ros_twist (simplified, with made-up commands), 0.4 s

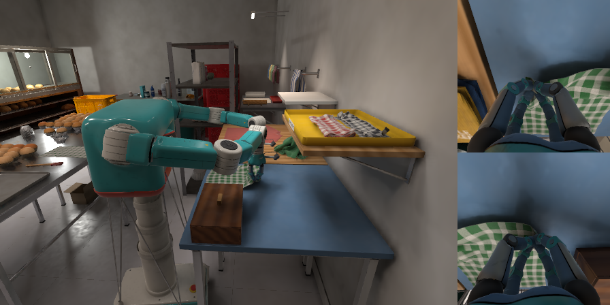R 502 10 52, -1 0 -100, -82 -57 1, 0, tips 0 -4 119, 5 0 123, 0 9 124, -8 0 124. L 530 179 52, -1 1 -100, 57 -82 -1, 1, tips 0 7 123, 9 0 123, 0 -7 123, -11 0 123. Base. Camera 316 -936 567, 6 92 -38, 100 -7 -2

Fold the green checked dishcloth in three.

right_twist: {linear: {x: -0.020, y: 0.004, z: 0.029}, angular: {x: 0.01, y: -0.02, z: 0.00}}
right_gripper: {position: 0.000}
right_thumb: {thumb_x: 0.000, thumb_y: 0.000, thumb_z: 0.000}
right_index: {index_x: 0.000, index_y: 0.000, index_z: 0.000}
right_middle: {middle_x: 0.000, middle_y: 0.000, middle_z: 0.000}
right_ring: {ring_x: 0.000, ring_y: 0.000, ring_z: 0.000}
left_twist: {linear: {x: -0.019, y: 0.003, z: 0.028}, angular: {x: -0.02, y: -0.01, z: -0.02}}
left_gripper: {position: 0.000}
left_thumb: {thumb_x: 0.000, thumb_y: 0.000, thumb_z: 0.000}
left_index: {index_x: 0.000, index_y: 0.000, index_z: 0.000}
left_middle: {middle_x: 0.000, middle_y: 0.000, middle_z: 0.000}
left_ring: {ring_x: 0.000, ring_y: 0.000, ring_z: 0.000}
cmd_vel: {linear: {x: 0.000, y: 0.000}, angular: {z: 0.000}}
